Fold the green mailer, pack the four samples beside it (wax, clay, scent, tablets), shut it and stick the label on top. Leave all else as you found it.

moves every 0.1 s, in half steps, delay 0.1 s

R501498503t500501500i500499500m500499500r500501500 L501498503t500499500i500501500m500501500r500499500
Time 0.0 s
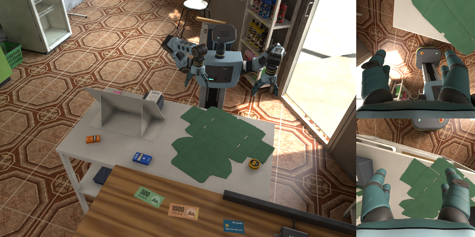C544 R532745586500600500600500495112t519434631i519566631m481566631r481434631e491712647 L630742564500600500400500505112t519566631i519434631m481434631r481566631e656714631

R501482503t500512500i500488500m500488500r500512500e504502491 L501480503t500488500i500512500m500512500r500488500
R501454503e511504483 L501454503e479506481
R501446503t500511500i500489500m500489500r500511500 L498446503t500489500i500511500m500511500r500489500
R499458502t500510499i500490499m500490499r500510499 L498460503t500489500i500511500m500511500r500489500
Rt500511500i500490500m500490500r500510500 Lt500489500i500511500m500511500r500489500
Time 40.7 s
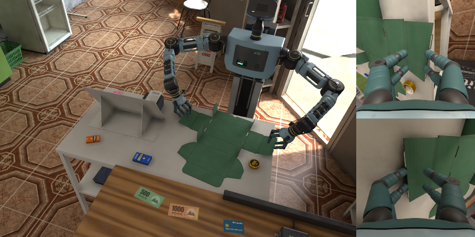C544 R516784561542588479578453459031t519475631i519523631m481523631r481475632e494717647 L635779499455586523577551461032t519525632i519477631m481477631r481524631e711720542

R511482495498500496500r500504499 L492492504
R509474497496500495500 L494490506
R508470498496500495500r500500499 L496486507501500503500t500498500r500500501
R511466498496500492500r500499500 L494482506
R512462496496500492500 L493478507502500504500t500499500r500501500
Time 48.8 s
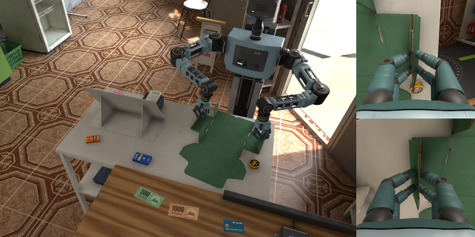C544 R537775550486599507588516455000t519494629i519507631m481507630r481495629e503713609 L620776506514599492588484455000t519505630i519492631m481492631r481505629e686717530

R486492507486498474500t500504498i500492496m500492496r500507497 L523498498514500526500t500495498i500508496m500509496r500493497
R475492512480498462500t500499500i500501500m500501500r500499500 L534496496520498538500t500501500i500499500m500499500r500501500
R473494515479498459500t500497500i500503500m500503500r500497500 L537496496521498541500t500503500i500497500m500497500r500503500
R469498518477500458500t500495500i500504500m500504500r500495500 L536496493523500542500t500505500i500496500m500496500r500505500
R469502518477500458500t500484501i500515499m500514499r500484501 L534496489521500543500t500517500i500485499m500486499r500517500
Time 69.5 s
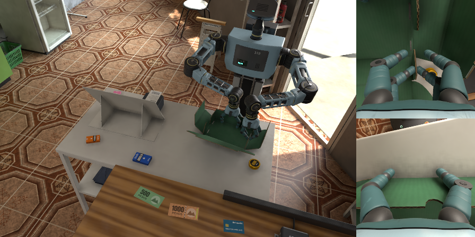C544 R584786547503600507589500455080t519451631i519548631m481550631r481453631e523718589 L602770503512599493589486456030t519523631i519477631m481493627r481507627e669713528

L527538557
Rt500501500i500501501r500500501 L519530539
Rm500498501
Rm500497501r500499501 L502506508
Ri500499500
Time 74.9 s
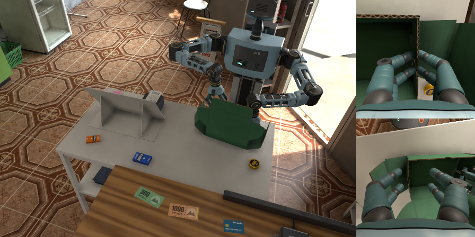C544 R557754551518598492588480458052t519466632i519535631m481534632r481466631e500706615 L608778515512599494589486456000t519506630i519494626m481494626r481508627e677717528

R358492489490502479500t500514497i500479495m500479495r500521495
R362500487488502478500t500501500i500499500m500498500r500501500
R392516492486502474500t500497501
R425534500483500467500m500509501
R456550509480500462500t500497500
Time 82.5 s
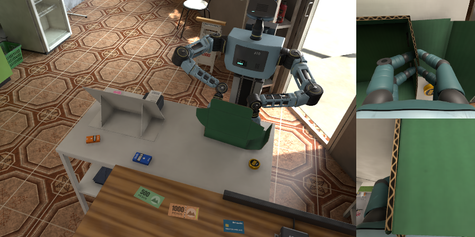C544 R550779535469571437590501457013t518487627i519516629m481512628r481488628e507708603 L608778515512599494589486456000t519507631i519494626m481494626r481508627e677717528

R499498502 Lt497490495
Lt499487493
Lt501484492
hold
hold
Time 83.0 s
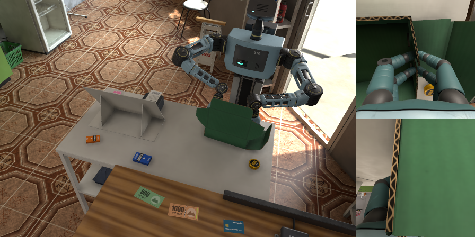C544 R550779535469571437590501456012t518487627i519515628m481512628r481488628e507708603 L608778515512599494589486456000t517508631i519495626m481494626r481508626e677717528

hold
R499504502507500497500t500515493i500469480m500472481r500528482
R501510503514500493500t500516492i500468479m500471480r500529481
R502514501518500491500m500471480
R503512502519498489500
R503508502516498491500
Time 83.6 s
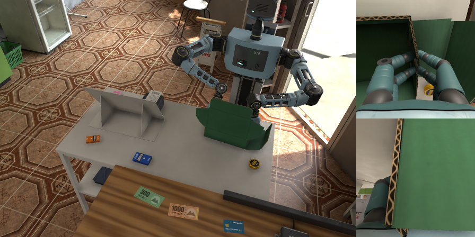C544 R550780535470575440590501456008t518488627i519512628m481510627r481490627e507708604 L608778515512599493589486456000t518508631i519494626m481494626r481508626e677717528

R503502502i500475482m500473482r500527483
R503500502t501514494i500476483r500526484
hold
R503500502504500498500
hold
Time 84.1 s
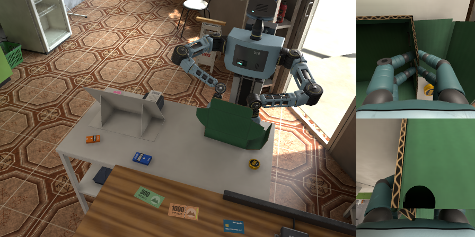C544 R550780535473579445590500457003t518489627i519509627m481509626r481491626e506707604 L608778515512599493589486456000t518508631i519494626m481494626r481508626e677717528

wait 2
R502502501503496502500t500511495i500479487m500478487r500522489
R500502500503494507500t500508496i500483489m500481490r500518491
R500502500492492512500t500507497i500485491m500483492r500516493
R500500500480494515500t501505498i500486492m500485493r500515494e504504493
R500500500479496513500t501504498i500487492m500486493r500514494
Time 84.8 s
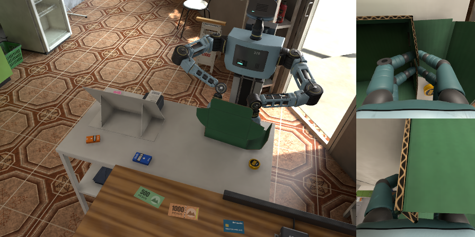C544 R550780535472577442591503459004t518489627i519510627m481509627r481490627e507707604 L608778515512599493589486456000t518508631i519494626m481494626r481508626e677717528

Rt501504499i499488493m499487493
R500500500t500503499m499488494
Ri499489495
Rm499489494r499514493
Rt500503499i499490495
R500502500494500501500t500501500i499492496m499491496r499512495
R498504499496500499500i499493497m499492496r499511495
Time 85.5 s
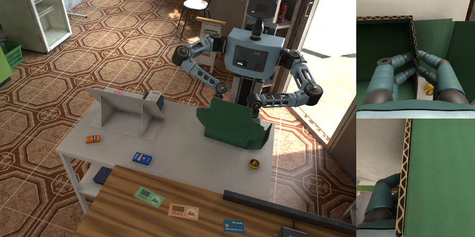C544 R550780535469572438592504460005t519489627i519510626m481509627r481489627e507707603 L608778515512599494589486456000t518508631i519494626m481494626r481508626e677717528

R498504499494500498500t500501500i499494497m499493497r499510496
Rt500501500i499495498m499494497
R498506499t500501500r499509496
R498510496t500501500i499496498
R498514496m499494497
R496518495t500501500r499508497
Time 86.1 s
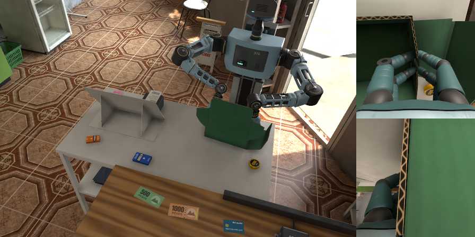C544 R550780535471572437591502459006t519488628i519510626m481509627r481488628e507708604 L608778515512599493589486456000t518508631i519494626m481494626r481508626e677717528

R496522495i499497499m499495498
R496526492t500502499i500496499
R496526492m500495498
hold
Rt500502499
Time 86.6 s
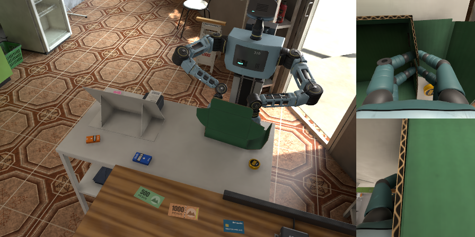C544 R550781535471572438591502459006t519487628i519509626m481509627r481488628e507708603 L608778516512599493589486456000t518508631i519494626m481494626r481508627e677717528

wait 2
Rt500501499i500498499m500497498r500507497
Rt500500499i500499500m500499499r500506498
Rt500499500i500500501r500505498
Ri500501500m500500501r500505498
Ri500501501r500504499
Rt500505500i500496500m500495500r500509498
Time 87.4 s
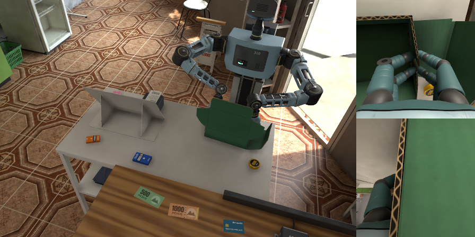C544 R550782535471573438591502459008t519486628i519510627m481509626r481487628e507708603 L608778516512599494589486456000t518508631i519494626m481494626r481508627e677717528

Rm500495499
Ri500495499r500510497
R493520493t500503500i500498500m500497499r500508498
R493524493t500502500i500499500m500498500r500506499
Rt500501500i500501500m500499500r500505499
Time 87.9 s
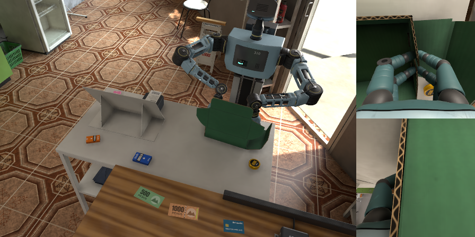C544 R550782535471573438591502459006t519487629i519509628m481509628r481487629e507708603 L608778516512599494589486456000t518508631i519494626m481494626r481508627e677717528

R491524492m500499500
Rt500501500i500501500m500501500r500504499
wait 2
R493522493t500503499i500498500m500498500r500506498
R493520493t500506498i500494498m500493498r500511496 Lt501499499i500508496m500507496r500492496
R493514496t500509496i500489495m500488495r500516493 Lt500499500i500500499m500501500r500499500
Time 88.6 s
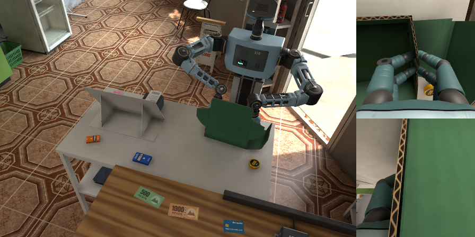C544 R550782535471574439591502460008t519487630i519511628m481510628r481487630e507708603 L608778516512599494589486456000t518508631i519494626m481494626r481508627e677717528

R495510497491498503500i500489495 Lt500502500i500498500m500498500r500502500
R496506499t500509497m500488495 Lt500503499i500495500m500496500r500504500
R497504501491496503500 L498488496502500501500t500514500i500487503m500487502r500512502
L497458498504496505500t500523499i500475504m500475504r500523503
L497428498503492509500t500518500i500481504m500481504r500519503
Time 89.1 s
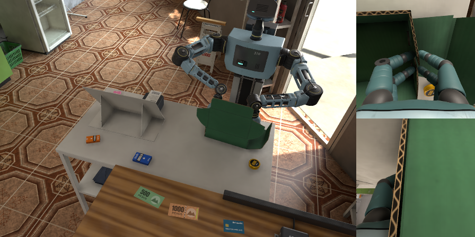C544 R550782535472574438592502460004t519489629i519509628m481509629r481488629e507708604 L608778515512599494589487456008t518514631i519490626m481490626r481513627e677718528

L497412498507490512500t501509500i500488503r500510502
R494504501492500504500 L507400493508492517500i500495501m500495501r500503501
L523388487513494528500i500498501e558464507
R496506499 L548396472516498537500e593472519
L574426454519498544500e611486531
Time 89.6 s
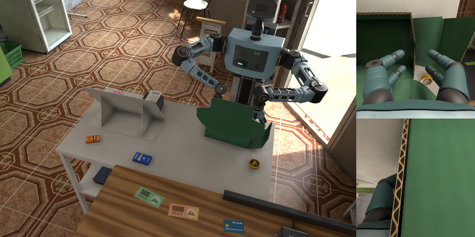C544 R550782535472573438592502461004t519489629i519510628m481509629r481488629e507708604 L608761514502600499592498460044t519531631i519471630m481471631r481530631e682712528

L596462437520500545500i500499500e618502543
L608486426520500545500r500501500e609510549
L599504432520500545500e594514551
L576524448519500544500e570514542
L551542467518500546500e554522538
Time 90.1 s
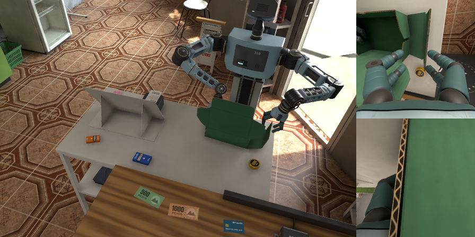C544 R550782535471573438592502461004t519489630i519510628m481509629r481488629e507708604 L626751502471595513587532463045t519531631i519469631m481470631r481530631e704711537

L534554482518498546500e539526531
L527560489518498546500e532528528
L523564491519498544500
L519554493516500537500
L509534497
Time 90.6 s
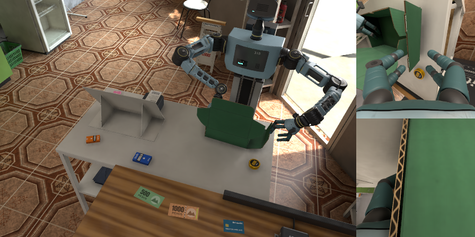C544 R550782535471573438592502461004t519489630i519510628m481509629r481488629e507708604 L634761497443578524572562469045t519531631i519469631m481470631r481531631e713716544

hold
L499504502501500503500
hold
hold
L511500505500496500500
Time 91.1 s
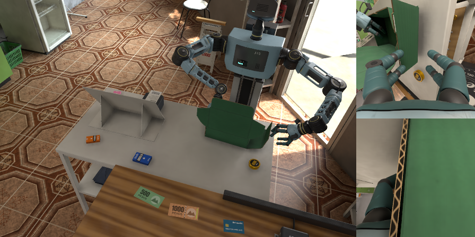C544 R550782535471573438592502461004t519489630i519510628m481509629r481488629e507708604 L635766497435570528565571472045t519531631i519469631m481470631r481531631e714718544

L522502507500494500500
L515524510505494511500
L497546512509498523500
L479568513514500533500
Rt500508496i500489495m500487493r500514494 L469572513514500536500
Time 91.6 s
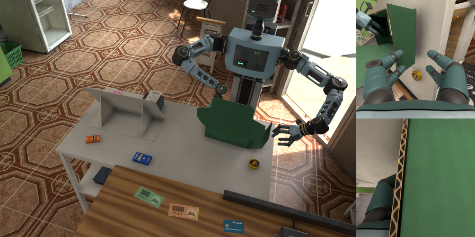C544 R550782535471573438592502461004t519489630i519510628m481509629r481488629e507708604 L637769498431567528562575475045t519531631i519469631m481470631r481531631e716719546

L459554518511498527500
L446530524
L435510529
L432498529501500503500e485504490
L439480526501500506500
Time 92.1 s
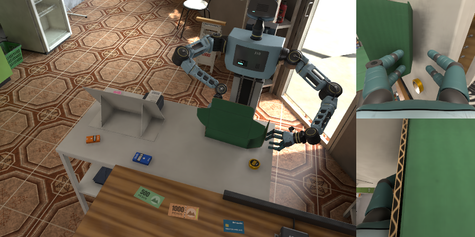C544 R550782535471573438592502461004t519489629i519509628m481509629r481488630e507708604 L628778501420552531548585481045t519531631i519470631m481470631r481531631e712727546

L447458522503500507500
L448446523500500500500i500500501
L446442524496500492500
L436450527492500480500
L431462528488500471500
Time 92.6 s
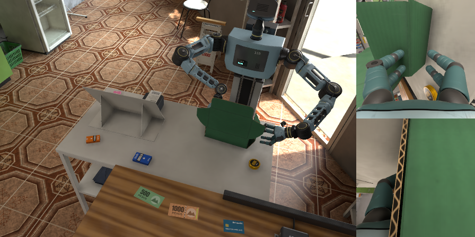C544 R550782535471573438592502461004t519489629i519509628m481509629r481488630e507708604 L617771506420551532547586481044t519531631i519470631m481470631r481531631e711725544

L435482529485500461500
L446498524483500457500i500499500
L460512516481500456500
L471518512480500455500
L479518510481500453500
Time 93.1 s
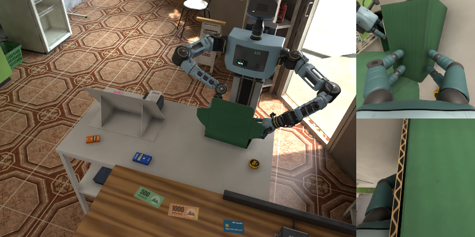C544 R550782535471573438592502460004t519489629i519509628m481509629r481488630e507708603 L605768511436572526567569474045t519531631i519469631m481470631r481531631e704721538

L483518508481500453500e446476469
L486518507481500453500
L487520505481500453500m500500501
L489524505481500453500
L489526505481500453500m500500501
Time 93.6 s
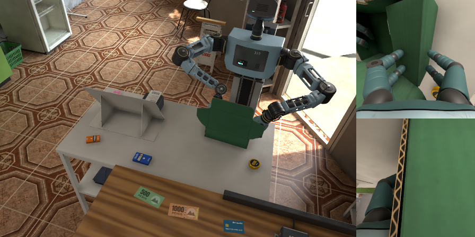C544 R550782535471573438592502460004t519489629i519509628m481509629r481488630e507708603 L603772512462591515585541466046t519531631i519469631m481469631r481531631e694717532

L491526506481500453500
L492522504481500456500
L495514504485500468500
Li500501500m500501500
L499504502496498492500
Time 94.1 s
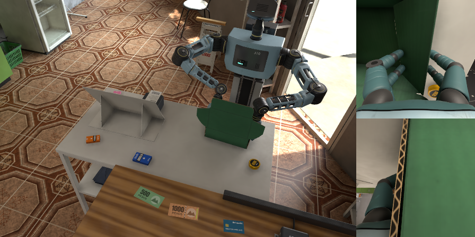C544 R550782535471573438592502460004t519489629i519509628m481509629r481488630e507708603 L602777512492600503592509463046t519531631i519469631m481469632r481531631e680715528

hold
Lm500502500
hold
L502504501493502500500t500495500m500501500r500496501
L504510501479502503500
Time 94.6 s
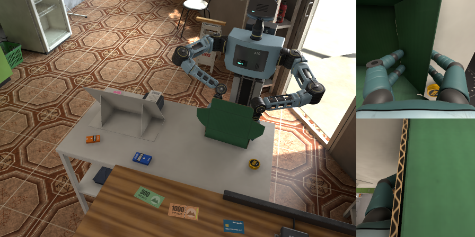C544 R550782535471573438592502460004t519489629i519509628m481509629r481488630e507708603 L602778512495600502593505464045t519531631i519469631m481469632r481531631e678715528

L507514500465502505500t500495500r500495500
L507514500458502508500t500495500r500495500
L507512500456500511500t500495500r500494500e528496505
L507506500457500514500t500495500r500495500
L507502500456500516500t500495500r500495500
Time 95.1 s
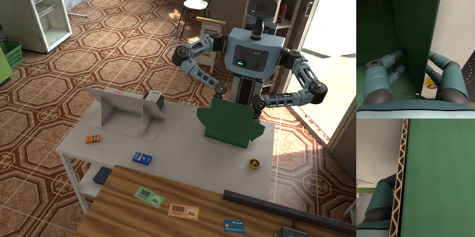C544 R550782535471573438592502460004t519489629i519509628m481509629r481488630e507708603 L603780511491598481592501462038t519523631i519469631m481469632r481524631e683715529

L507500500457500517500t500495500i500501500r500495500
L507498500457500517500t500495500i500501500r500495500
L508498498457500517500t500495500i500501500r500495500
L507500497456500519500t500495500i500501500r500495500
L508500496456500519500t500495500i500501500r500495500
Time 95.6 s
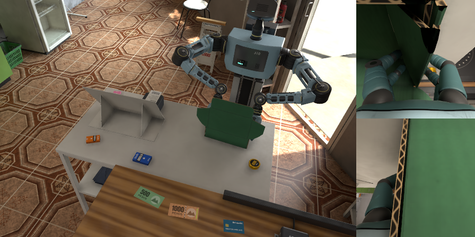C544 R550782535471573438592502460004t519489629i519509628m481509629r481488630e507708603 L604780510481586452593500462034t519516631i519466631m481469632r481517631e689716531

L505500496464500514500t500495500i500501500r500495500
L505498496476500508500t500495500i500500499r500495500
L504500498488500504500t500495500r500495500
L501500498t500497500i500500499r500495500
Lt500501500r500495500
